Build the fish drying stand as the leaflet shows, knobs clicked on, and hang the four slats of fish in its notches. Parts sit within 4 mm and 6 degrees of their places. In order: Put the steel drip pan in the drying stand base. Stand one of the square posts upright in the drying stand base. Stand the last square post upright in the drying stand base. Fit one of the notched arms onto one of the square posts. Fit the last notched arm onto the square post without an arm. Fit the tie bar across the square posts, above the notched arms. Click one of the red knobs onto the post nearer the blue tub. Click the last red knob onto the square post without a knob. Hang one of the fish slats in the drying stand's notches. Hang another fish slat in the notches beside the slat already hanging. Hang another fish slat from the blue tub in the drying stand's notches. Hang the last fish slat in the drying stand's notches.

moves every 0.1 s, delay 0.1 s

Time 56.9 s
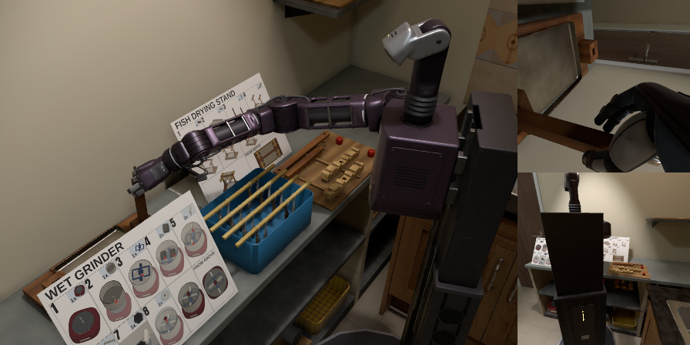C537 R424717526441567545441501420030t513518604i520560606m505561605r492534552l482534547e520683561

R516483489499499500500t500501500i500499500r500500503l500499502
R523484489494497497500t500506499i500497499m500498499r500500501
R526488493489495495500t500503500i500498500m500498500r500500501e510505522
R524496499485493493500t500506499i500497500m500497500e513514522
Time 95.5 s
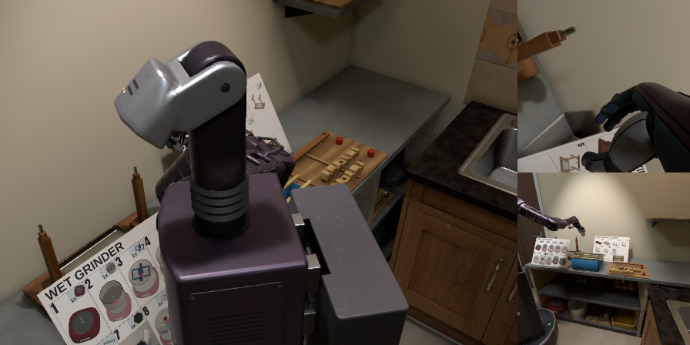C537 R460696550527589536414506551033t513517604i520562605m505562605r491534555l482533550e516660478

B456443464
B457443464
B458445465
B460449467
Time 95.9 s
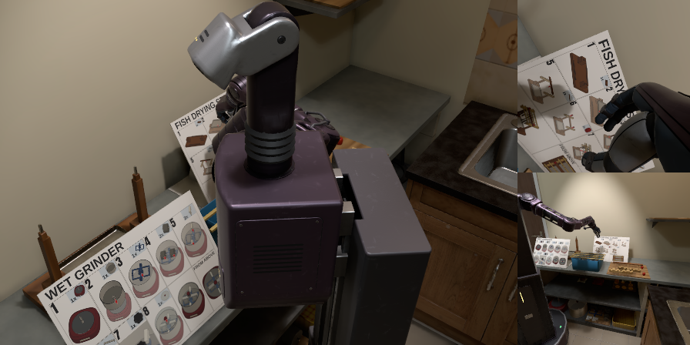C537 R494697581531589533420506560033t513517604i520562605m505562605r491534555l482533550e542660503

B462451469
B466455471
B468458473
B472463476
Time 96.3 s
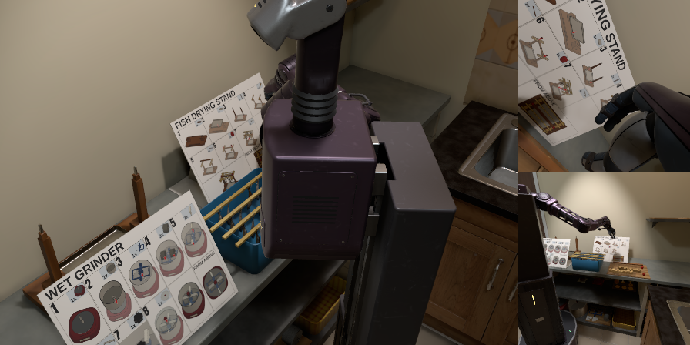C537 R522696601533589530425506566033t513517604i520562605m505562605r491534555l482533550e561660517

B475467480
B480473483
B484478487
R497498497500500499500 B488484490
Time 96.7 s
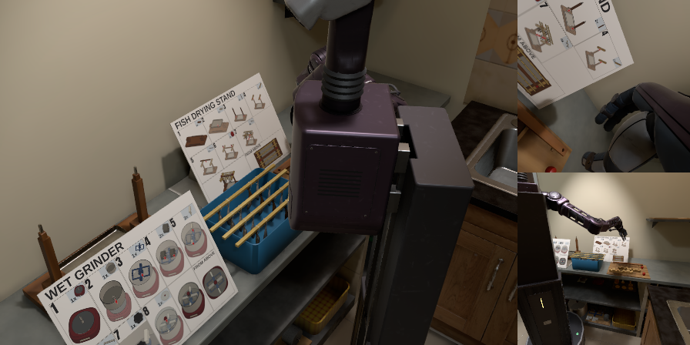C537 R545697616535589528429506571033t513517604i520562605m505562605r491534555l482533550e578660529

B493490494
hold
hold
hold
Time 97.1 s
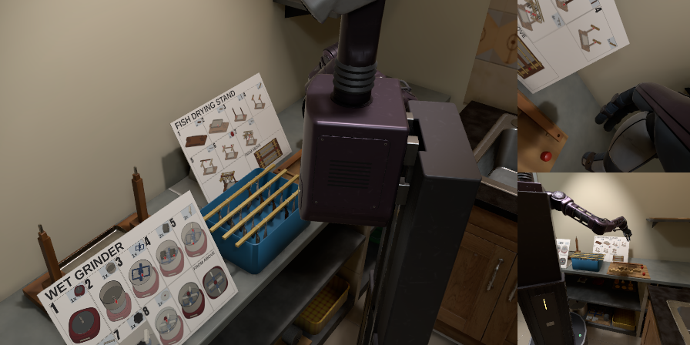C537 R553696620536589527431506572033t513517604i520562605m505562605r491534555l482533550e584660533

hold
hold
hold
hold
